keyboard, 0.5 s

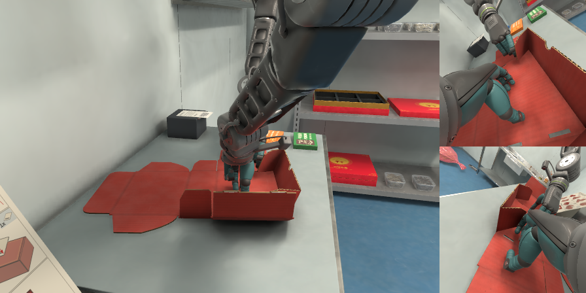R 102 383 860, 0 99 -10, -3 -10 -99, 28, tips 16 17 106, 16 77 108, 6 44 74, -10 40 66. L 49 380 701, 0 100 0, 8 0 -100, 67, tips 16 -3 124, 24 -90 125, 6 -79 124, -10 -41 59. Base. Camera 1254, 0 35 94, 100 0 0

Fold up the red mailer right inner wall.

R> a12 r6 w84 x1 L> s1 x14 thumb -1 3 0 index 1 -1 1 middle 0 -2 0 ring 0 0 4
